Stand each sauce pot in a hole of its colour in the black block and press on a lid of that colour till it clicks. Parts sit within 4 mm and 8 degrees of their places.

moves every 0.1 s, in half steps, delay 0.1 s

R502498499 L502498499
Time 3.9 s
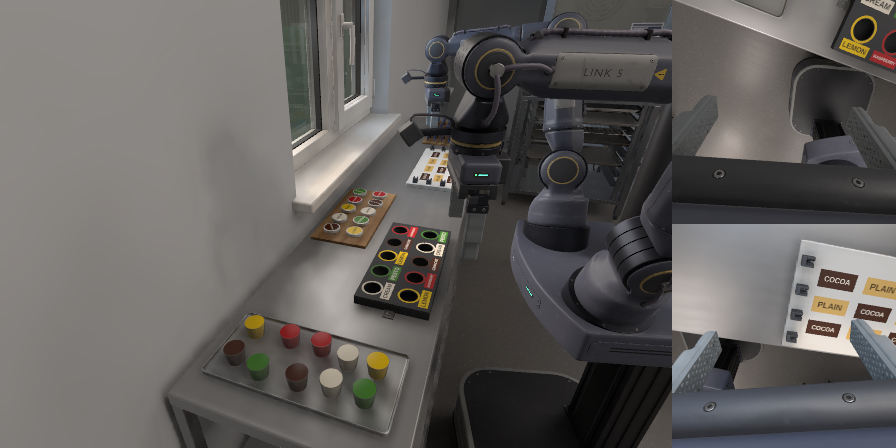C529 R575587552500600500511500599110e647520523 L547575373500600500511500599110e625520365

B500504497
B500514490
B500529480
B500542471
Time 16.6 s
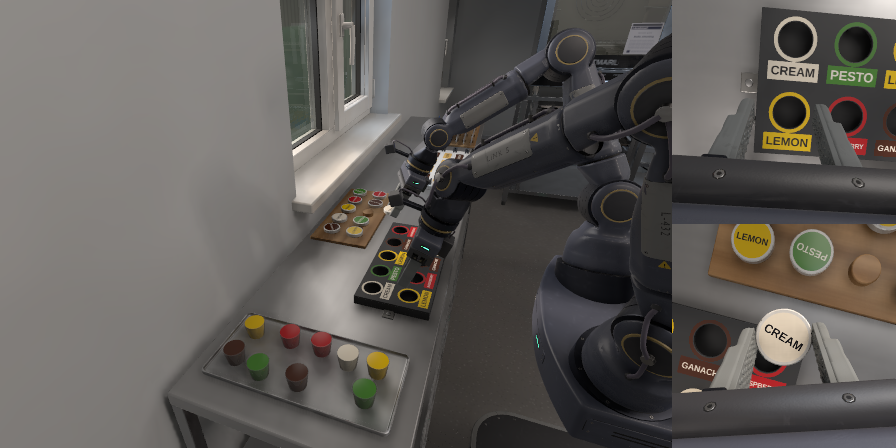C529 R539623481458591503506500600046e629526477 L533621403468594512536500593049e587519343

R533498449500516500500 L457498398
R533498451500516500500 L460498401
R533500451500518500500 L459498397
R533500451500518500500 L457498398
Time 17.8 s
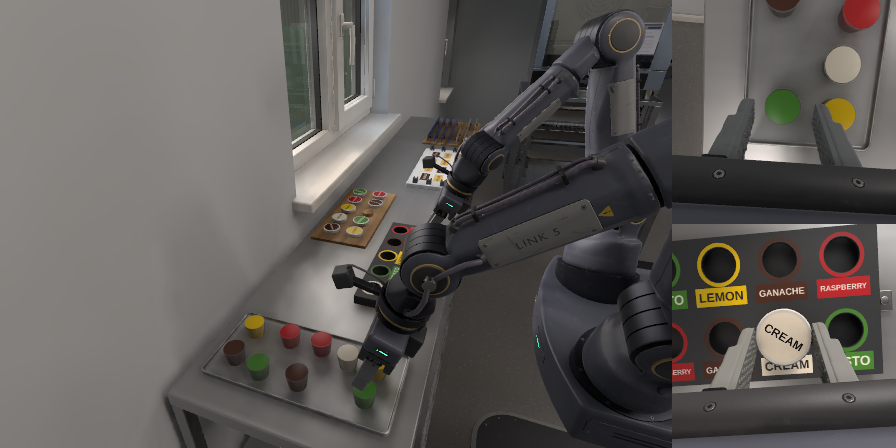C529 R555623455461591515536500593046e636518460 L510621350468594512536500593049e591521326

L502498501
hold
R502508499 L501512502
R502526499498500501500 L501538502
R502538499 L501552502
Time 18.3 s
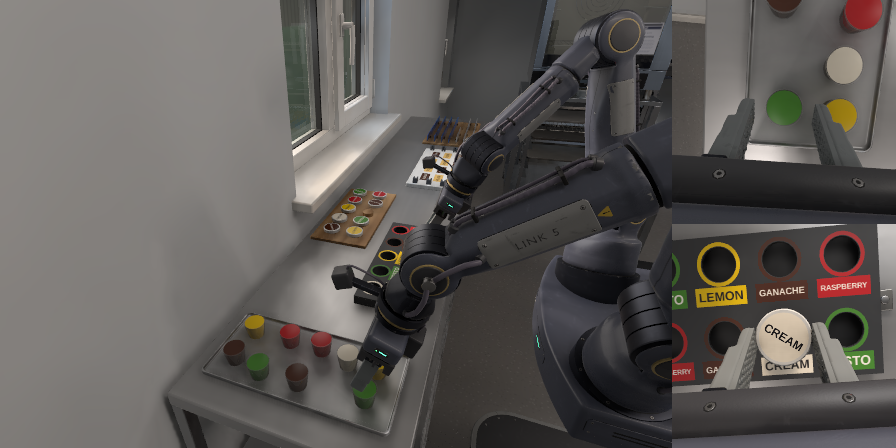C529 R555624456461591515536500593046e634518460 L510623350468594512536500593049e589522326

R502534499 L501548502
R504522499e478504496 L504534501
R504514499e485504500 L504520501
R502508499 L502510501
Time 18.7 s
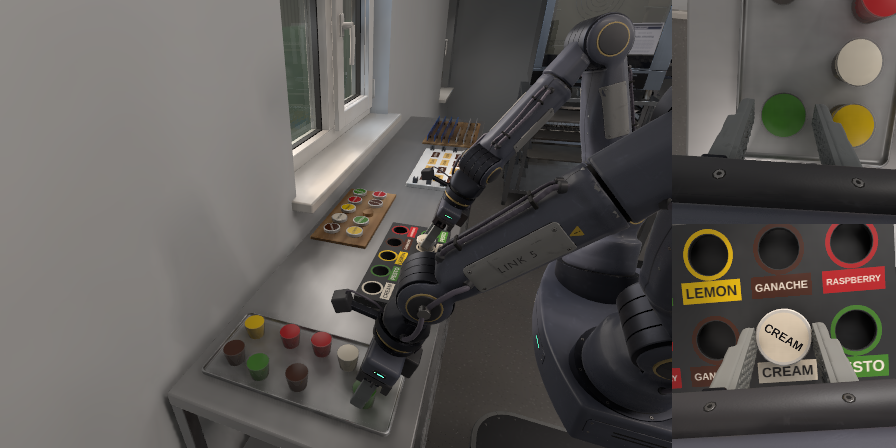C529 R555630455461591515536500593046e630519458 L510632351468594512536500593049e584523328

hold
hold
R502500501500500500506 L502498499500500500486
hold
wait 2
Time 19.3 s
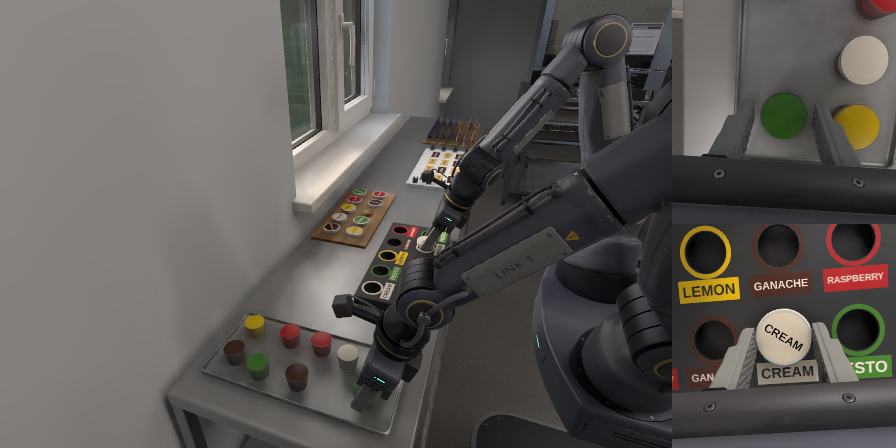C529 R555631455461591515536500593046e629519458 L510633351468594512536500593049e583523328

hold
hold
R502496499 L502494501
R502478499 L502472501
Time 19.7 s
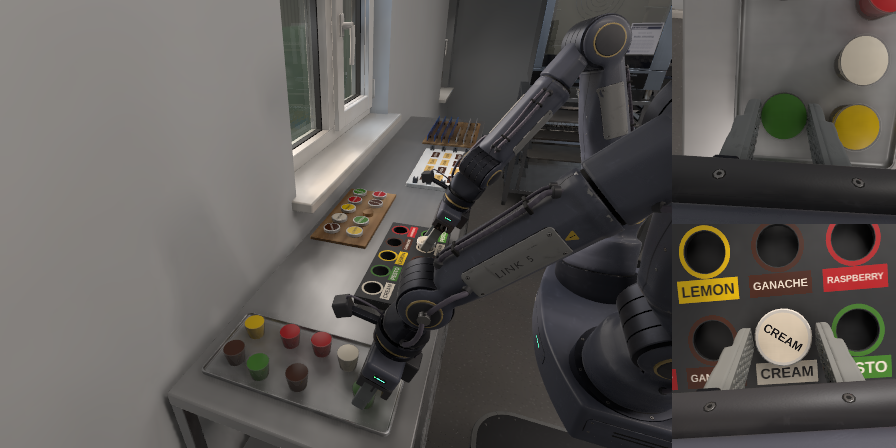C529 R555631456461591515536500593052e629519458 L510633351468594512536500593038e583523328

R501460502 L502450501
R498456513 L506444507
R491468528 L510454518
R482482545 L517468543
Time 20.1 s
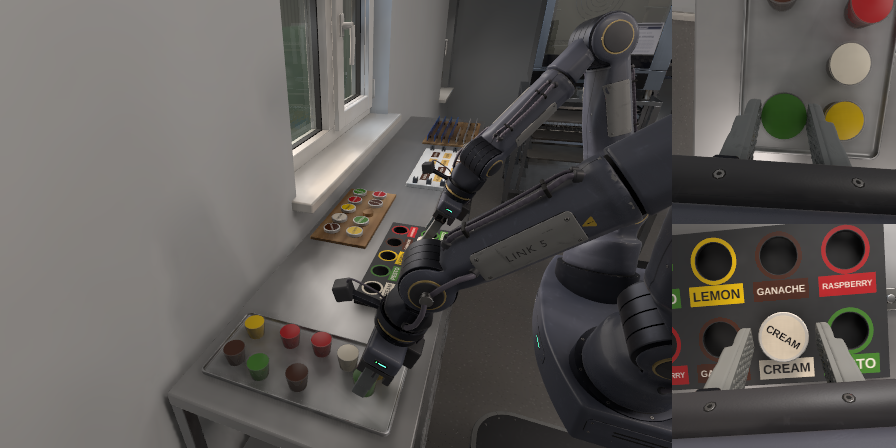C529 R555624457461591515536500593052e635519462 L511624352468594512536500593038e590521326

R477494557 L528480567
R473498564 L538490585
R472498567 L543496596
R472500569 L544500600
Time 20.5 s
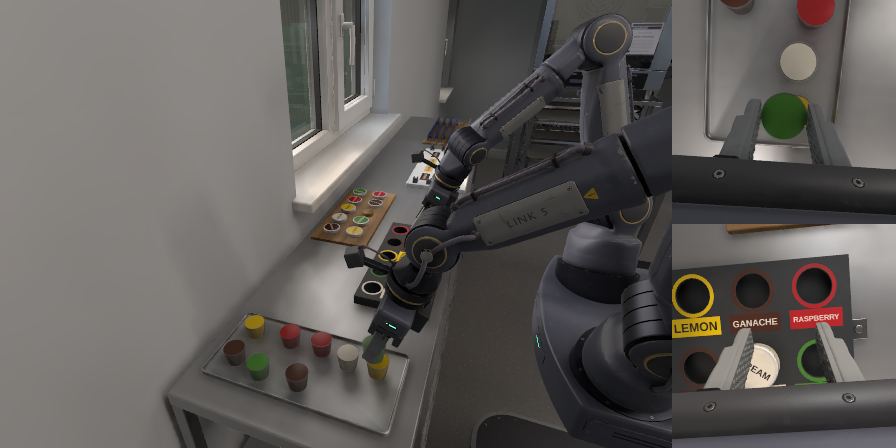C529 R549623469461591514536501593052e633520466 L517621366468594512536500593038e591520329

R472500569 L544498600
R472498569 L544498600
R472498569 L544498600
R472500569 L544498600
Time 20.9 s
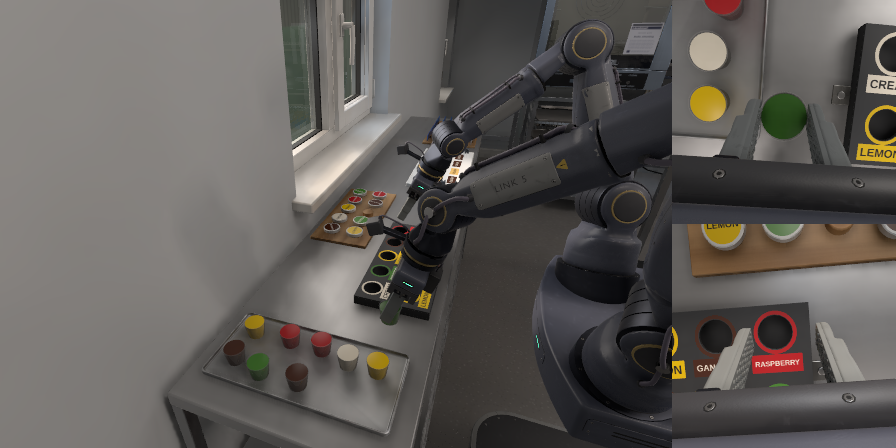C529 R544623483461591514536501593052e630523471 L525620385468594512536501593038e589520335

R472498567 L544498598
R472498569 L544500600
R472498569 L544500598
R472498567 L543498596
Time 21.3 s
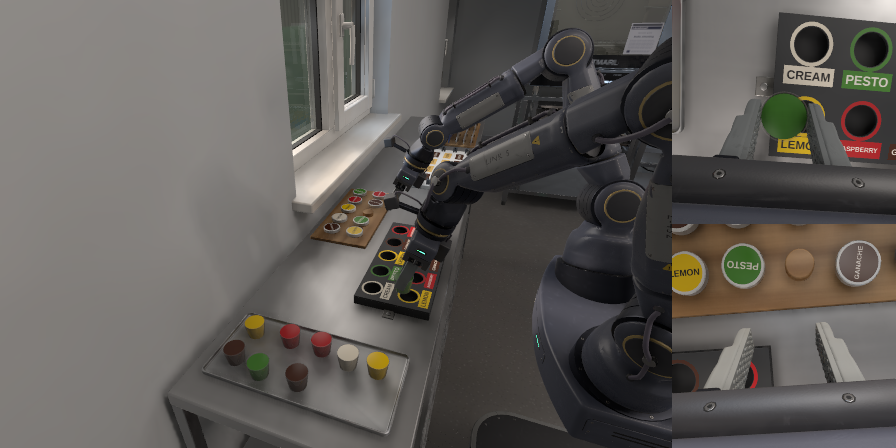C529 R536623499461591514536501593052e624528478 L535621410468594512536501593038e586520350

R472498567 L544498598
R472498569 L544498600
R472500569 L542498598
R471498565 L544498598
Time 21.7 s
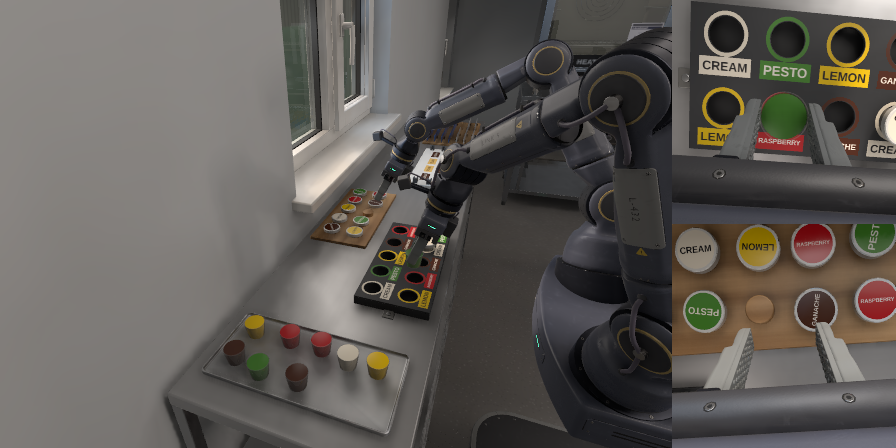C529 R531623512461591514536501593052e620533483 L543620428468594511536501593038e586521361

R471498565 L544500598
R471498565 L542500594
R471498565 L542498594e504528570
R473498564 L542498594
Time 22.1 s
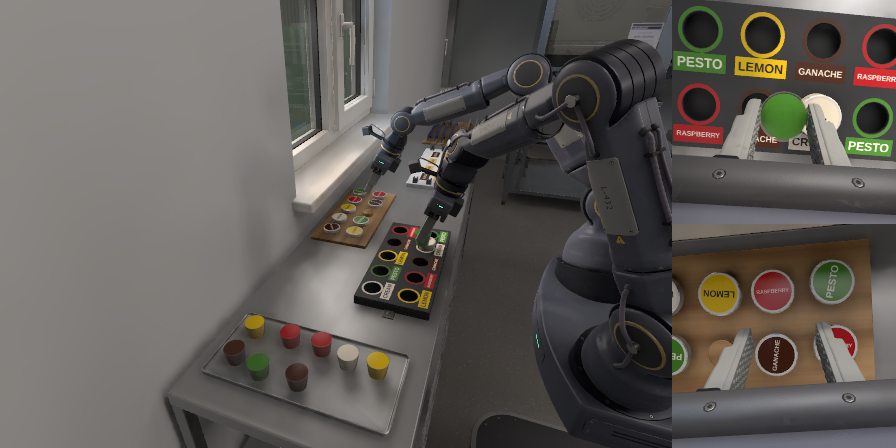C529 R523623529461591514536501593052e613543491 L553621452468594511536501593038e587527382

R475498557 L535498583
R481498547 L531498568
R486498531 L522498548
R494496514 L513498523
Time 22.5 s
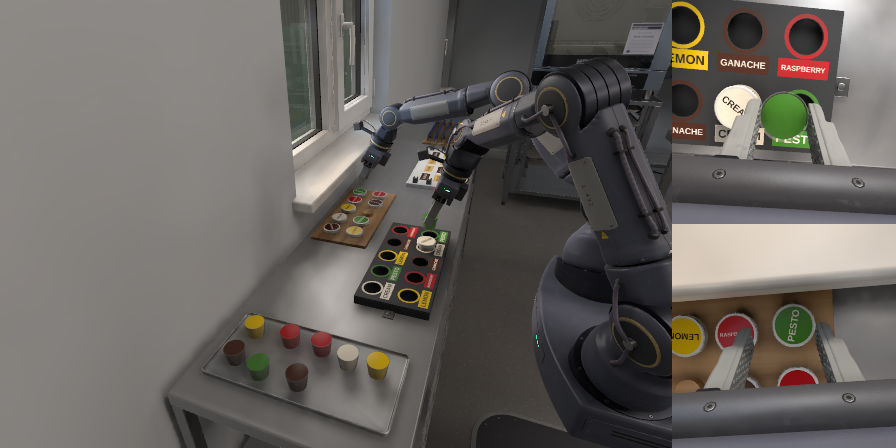C529 R519623541461591514536501593052e608551495 L560621469468594511536501593038e590532393

hold
R499496498
hold
hold
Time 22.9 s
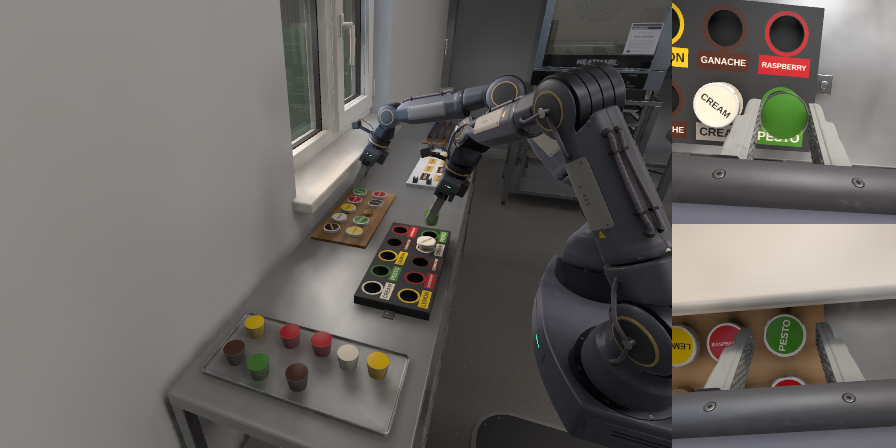C529 R518623542461591514536501593052e607552496 L561621471468594512536501593038e590533394

hold
hold
R501496496
R500496494
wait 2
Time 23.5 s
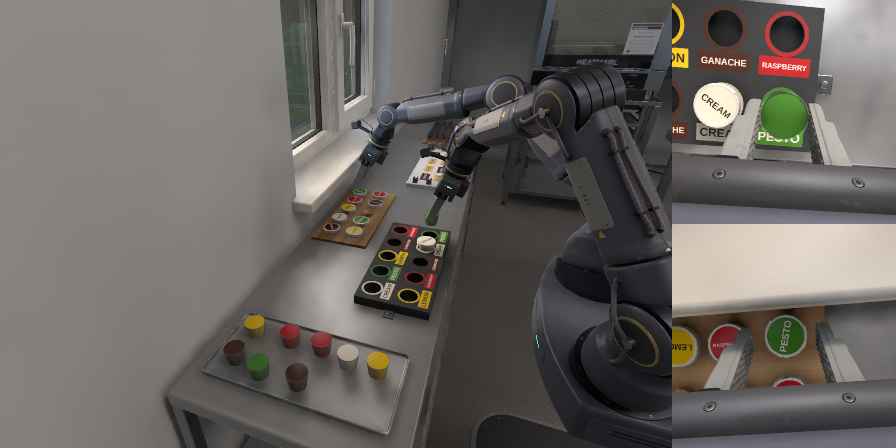C529 R518623542461591514536501593052e607552495 L561621471468594512536500593038e590533394

hold
R503524497 L501524498
R504550499 L503548495
R502556499 L501554496
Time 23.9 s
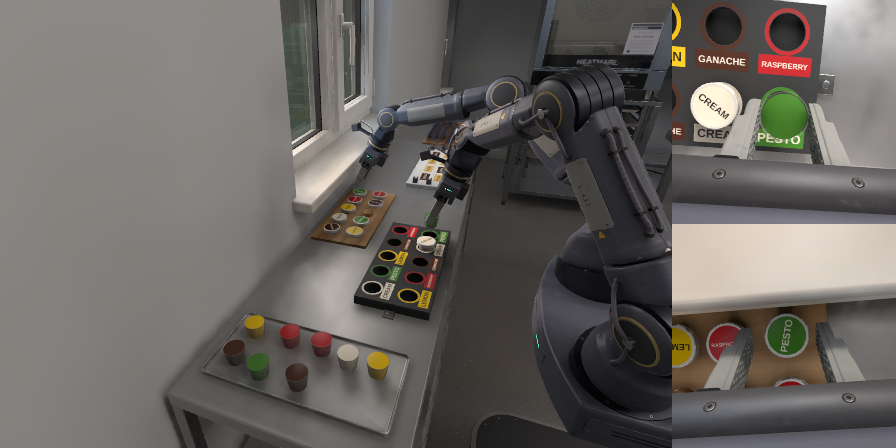C529 R518629542461591514536501593052e607553496 L561626471468594512536501593038e590534396

R501540498 L501540498
R501526496 L503528497
R501516498 L503514497
L501506498
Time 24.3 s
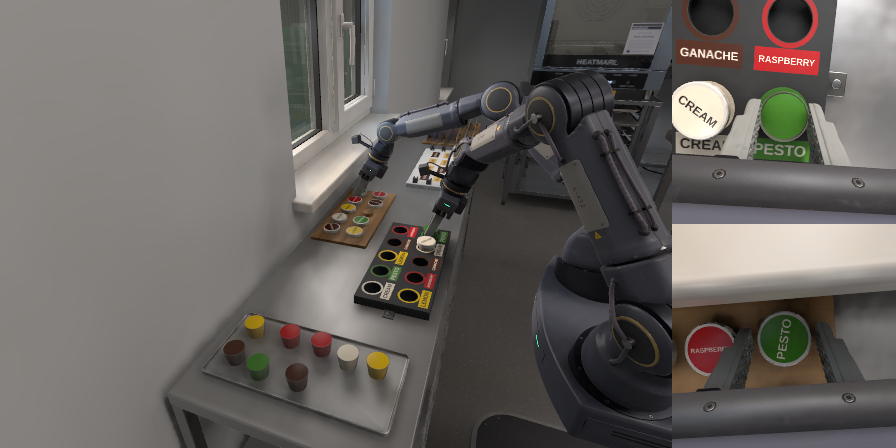C529 R518636542461591514536501593052e606556497 L561633471468594512536500593038e590536398

hold
R501496498502500499492 L501500496502500499511
hold
R501498498500500500500
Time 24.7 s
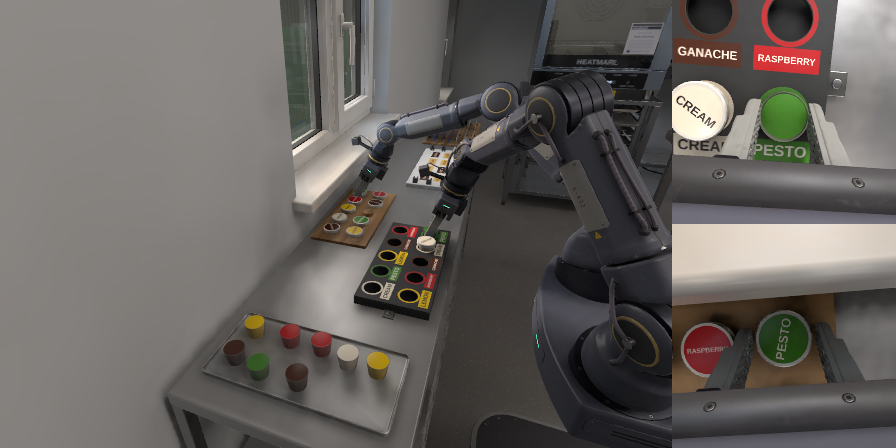C529 R518636542461591515536500593052e605556497 L561633471468594513536500593038e590536398

hold
hold
hold
R501494498 L500494500
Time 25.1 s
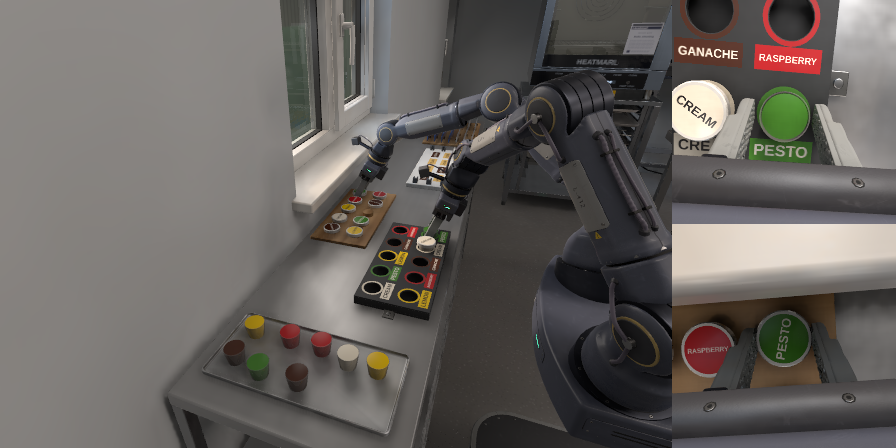C529 R518636542461591515536500593045e606556497 L561633471468594512536500593049e589536398

R501478498 L500476500
R503458495 L500458494
R509450483 L495450476
R516450470 L485454456
